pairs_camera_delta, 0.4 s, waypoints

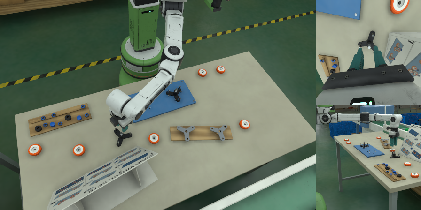R -167 99 1016, -8 51 86, 68 66 -32, 31. Base. Camera 1041, 8 -52 -85

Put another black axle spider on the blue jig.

position x=-11 y=+23 z=+18 rotation rx=-1.1 ry=+1.4 rz=+1.8 grip=+1 | base forward=+0 left=+0 turn_left=+0.0
